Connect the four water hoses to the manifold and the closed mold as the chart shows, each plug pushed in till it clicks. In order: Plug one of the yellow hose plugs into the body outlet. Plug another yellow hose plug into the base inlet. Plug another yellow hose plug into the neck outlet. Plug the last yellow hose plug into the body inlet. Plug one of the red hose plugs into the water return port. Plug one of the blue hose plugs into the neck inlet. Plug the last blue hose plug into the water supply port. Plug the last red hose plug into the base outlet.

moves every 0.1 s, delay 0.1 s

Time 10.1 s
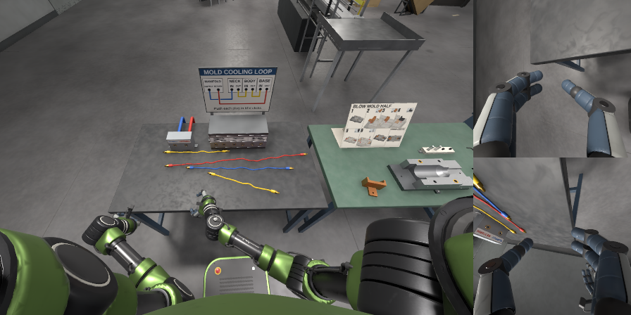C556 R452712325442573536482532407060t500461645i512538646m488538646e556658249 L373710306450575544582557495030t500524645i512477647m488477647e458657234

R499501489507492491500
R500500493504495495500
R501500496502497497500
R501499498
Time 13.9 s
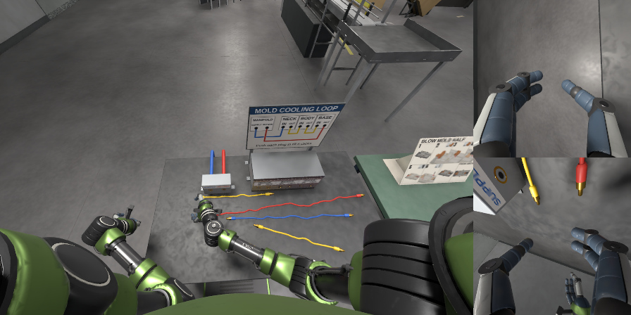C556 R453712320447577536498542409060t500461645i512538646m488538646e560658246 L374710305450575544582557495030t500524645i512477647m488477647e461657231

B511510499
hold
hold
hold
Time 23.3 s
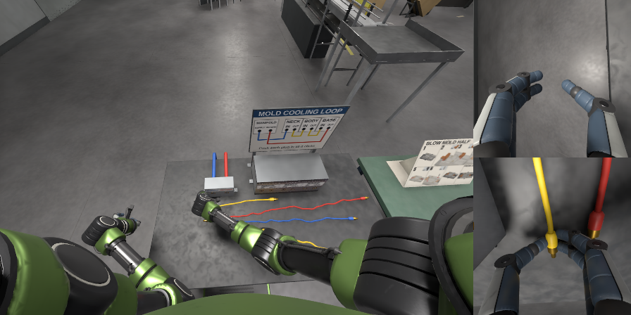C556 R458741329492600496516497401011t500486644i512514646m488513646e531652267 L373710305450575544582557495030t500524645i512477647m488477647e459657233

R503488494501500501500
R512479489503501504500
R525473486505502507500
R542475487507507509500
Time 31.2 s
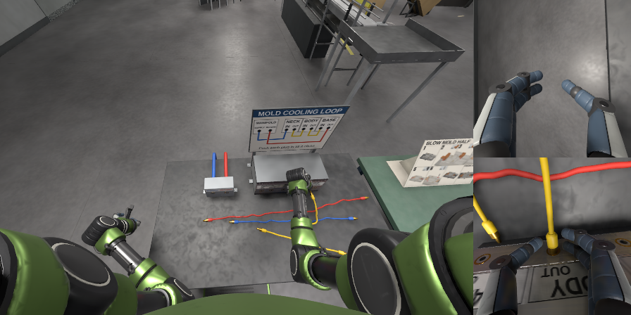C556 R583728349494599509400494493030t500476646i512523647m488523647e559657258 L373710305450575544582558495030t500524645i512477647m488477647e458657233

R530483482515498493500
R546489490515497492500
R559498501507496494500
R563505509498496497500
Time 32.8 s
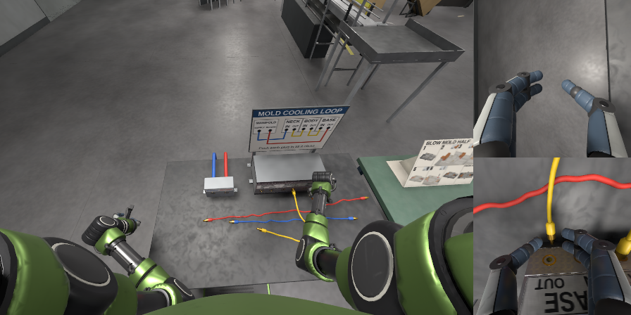C556 R613731348495600508401496487030t500476646i512523647m488523647e565656264 L373710305450575544582558495030t500524645i512477647m488477647e458657233

hold
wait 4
R500502500
R500505499
R500511499
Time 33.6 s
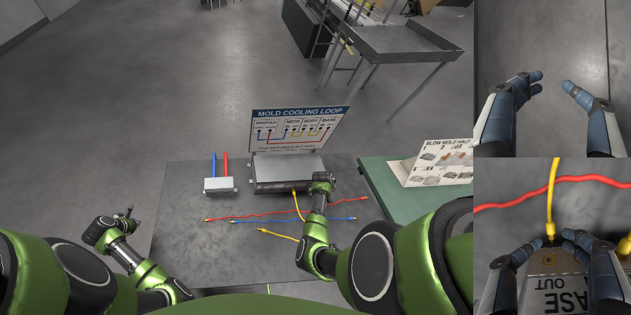C556 R613731348495600508401496487030t500476646i512523647m488523647e564656264 L373710305450575544582558495030t500524645i512477647m488477647e458657233

R500516499
R500520499500501500500
R500521499
R500518499
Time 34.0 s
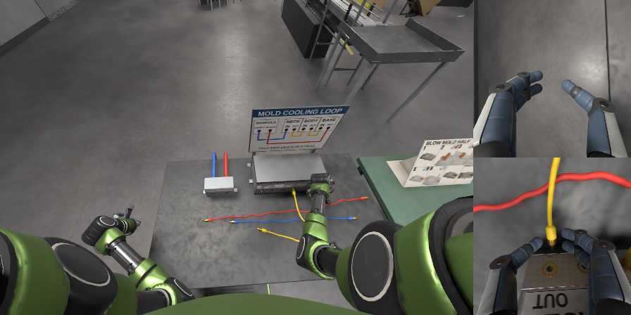C556 R613736348495600508401496487030t500476646i512523647m488523647e565656265 L373710305450575544582558495030t500524645i512477647m488477647e458657233

R500512499
R500506499
hold
hold
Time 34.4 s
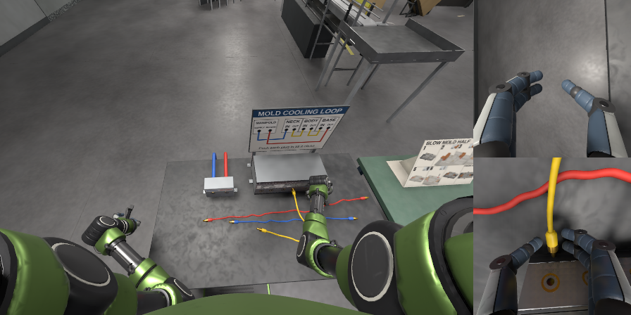C556 R613740348495600508401496487030t500476646i512523647m488523647e566656267 L373710305450575544582558495030t500524645i512477647m488477647e458657233

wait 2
Rt500506500i500494500m500494500
hold
R499501499500500500500t500506500i500494500m500494500
Rt500506500i500494500m500494500
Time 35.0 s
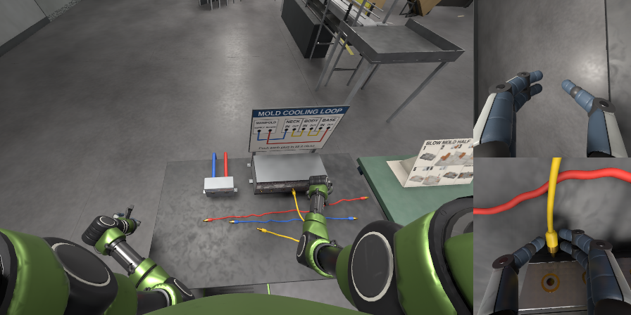C556 R613740349495600508401497487021t500480646i512518647m488519647e566656267 L373710305450575544582558495030t500524645i512477647m488477647e458657233

Rt500506500i500494500m500494500
Rt500506500i500494500m500494500
Rt500507497i500495498m500495498
Rt500519490i500485493m500486493
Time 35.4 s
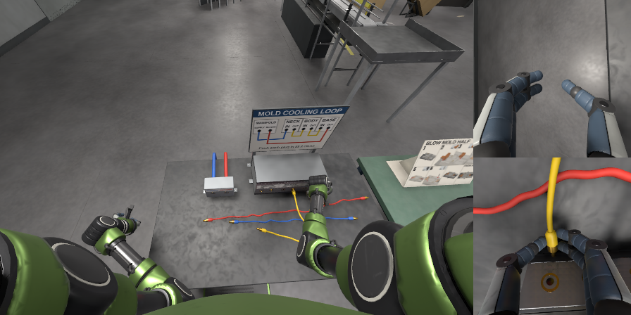C556 R613740349496600508401497487014t500484647i512515648m488515648e566656267 L373710305450575544582558495030t500524645i512477647m488477647e458657234

R500501499t500529482i500477488m500477488
Rt500531481i500474487m500474487
Ri500474487
Rt500529483m500474487
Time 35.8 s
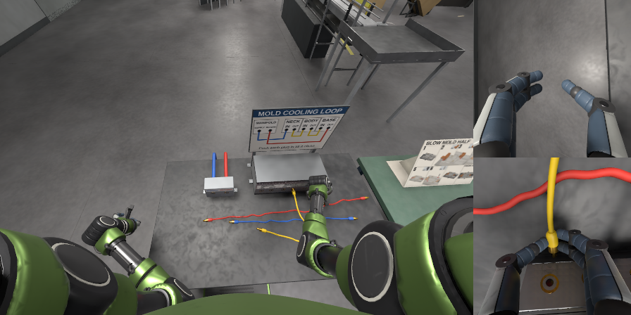C556 R613741348495600508401496487011t500487644i512514647m488514647e566656267 L373710305450575544582558495030t500524645i512477647m488477647e458657233

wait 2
R500495497
R500489494
R498478487
R493469481500501500500
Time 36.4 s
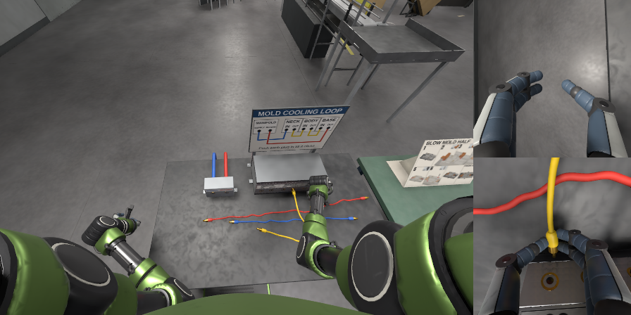C556 R613738347495600508401496487011t500487644i512514647m488514647e565656264 L373710305450575544582558495030t500524645i512477647m488477647e458657233

R481465475500503501500
R469466474500504501500
R466479484500504502500
R471494497
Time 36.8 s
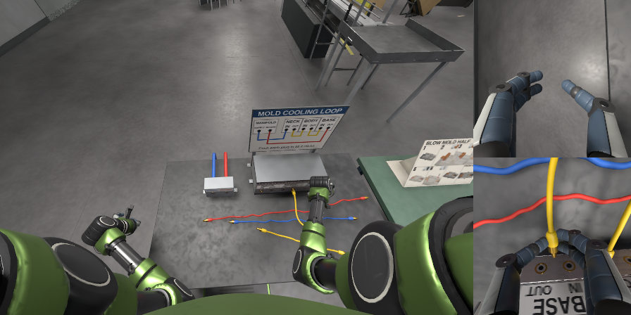C556 R606728340495600508401496490011t500487644i512514647m488514647e561657256 L373710305450575544582558495030t500524645i512477647m488477647e458657233

R482504507500502501500
R491507509t500528484i500473486
R497505506
hold
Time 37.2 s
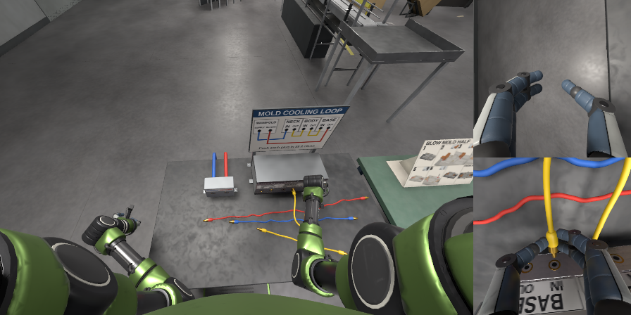C556 R601729342495599508400495493011t500487644i512514647m488514647e560658255 L373710305450575544582558495030t500524645i512477647m488477647e458657233

hold
hold
hold
hold
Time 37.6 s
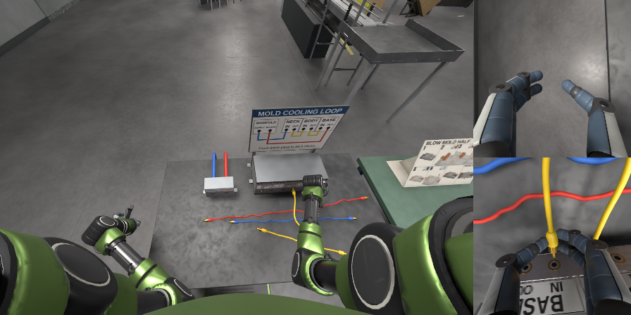C556 R600729342494599509400495493011t500487644i512514647m488514647e560658255 L373710305450575544582558495030t500524645i512477647m488477647e458657233

R500500500
hold
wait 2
R500499502
R500499505
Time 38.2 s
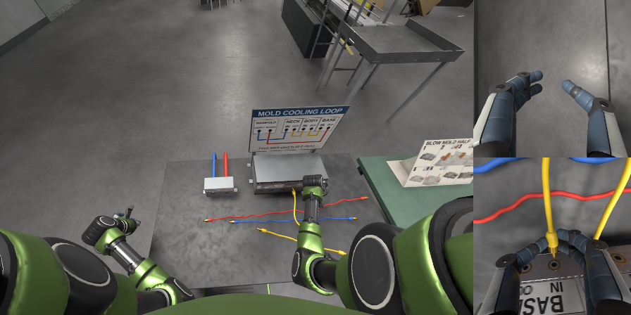C556 R600729342494599509400495492011t500486644i512514647m488514647e560658255 L373710305450575544582558495030t500524645i512477647m488477647e458657233

R500498510500501500500
R500498512
R500499511
R500499509
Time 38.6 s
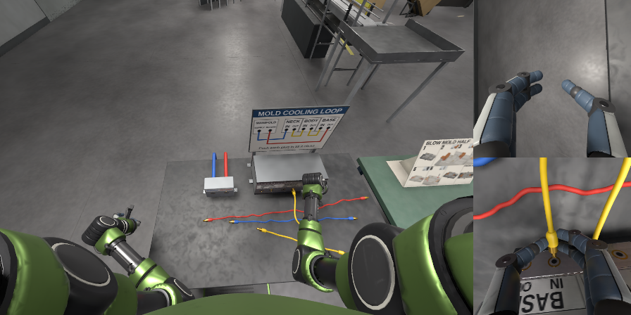C556 R600729345494599509400495493011t500486644i512514647m488514647e561657258 L373710305450575544582558495030t500524645i512477647m488477647e458657233

R500499508t500528485m500473486
R500499507
R500500508
R500499510
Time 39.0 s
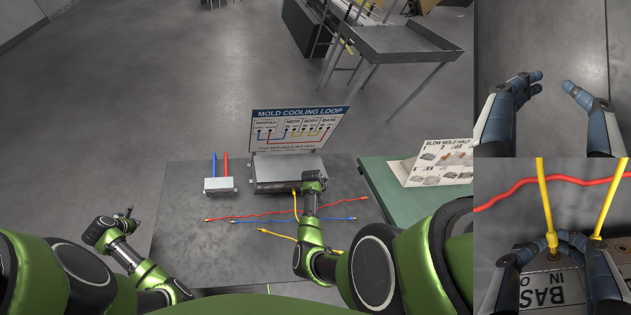C556 R600729348494599508400495493011t500486644i512514647m488514647e561657261 L373710305450575544582558495030t500524645i512477647m488477647e458657233

R499499512
R499499515
R499499515
R499498516
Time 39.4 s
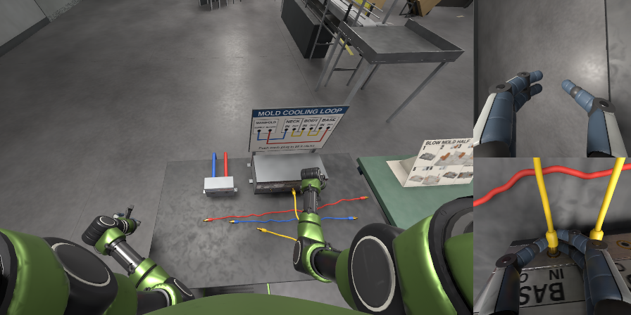C556 R600729351495600508400495493011t500486644i512514647m488514646e562656265 L373710306450575544582558495030t500524645i512477647m488477647e458657234

R499498516t500529482i500474487m500475487
R500499514
R500499506
R500499501
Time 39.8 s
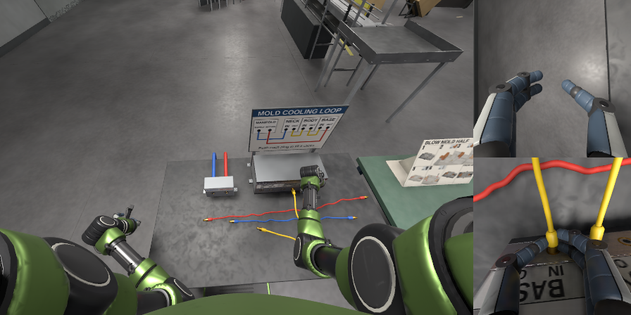C556 R600729354495600507400495493011t500487644i512514647m488514646e563656268 L373709306450575544582558495030t500524645i512477647m488477647e458657235

R500499498
R500499495
hold
R500499496
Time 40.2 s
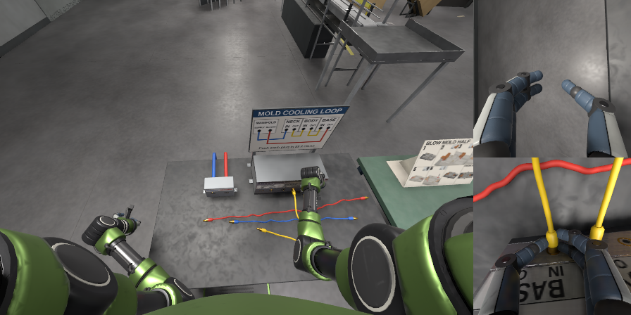C556 R600729351494599508400495493011t500486644i512514647m488514646e562656264 L373710305450575544582558495030t500524645i512477647m488477647e458657233

hold
hold
R499499498t500516493i500486495m500487495
R499499499t500499500i500499500m500499500
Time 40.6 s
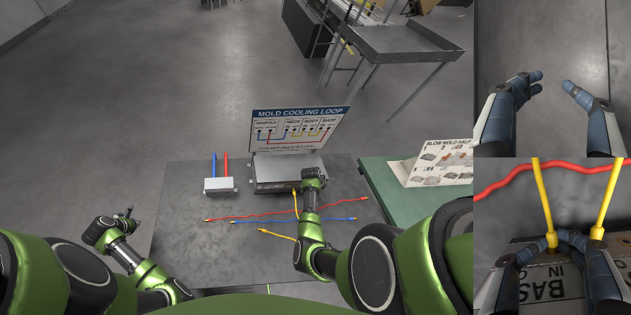C556 R600729351494599509400495493011t500486644i512514647m488514646e562656263 L373710305450575544582558495030t500524645i512477647m488477647e458657233

Rt500499500i500501500m500501500
R500500499t500498500i500503500m500503500
Rt500497500i500504500m500504500
Rt500494500i500508500m500507500
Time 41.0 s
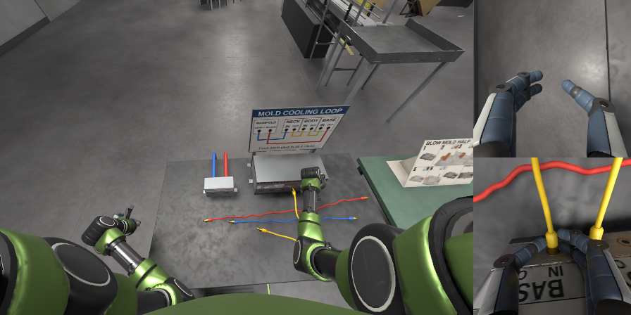C556 R600729351494599508400495493017t500483644i512517647m488517647e562656264 L373710305450575544582558495030t500524645i512477647m488477647e458657233

Rt500492501i500506500
Rt500495501
hold
hold
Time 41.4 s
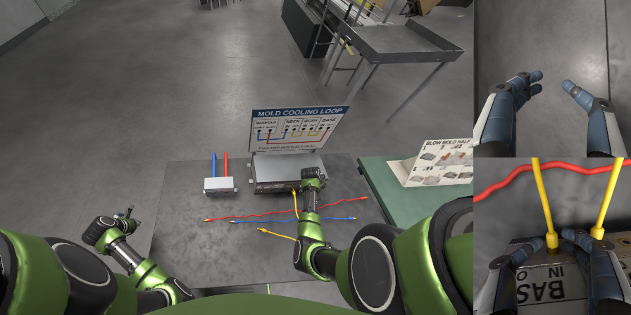C556 R600729351494599508400495493030t500476645i512523647m488523647e562656264 L373710305450575544582558495030t500524645i512477647m488477647e458657233

R500492497
R498485493501500500500
R489478484505498498500
R479475474508494496500
R469479468511488495500
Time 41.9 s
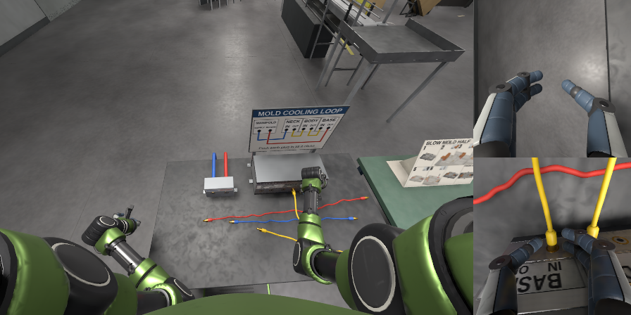C556 R599726350495599510400496493030t500476645i512523647m488523647e561657261 L373710305450575544582558495030t500524645i512477647m488477647e458657233

R465485466511482495500
R462494467509478495500
R462499469508476495500
R462502470506476495500
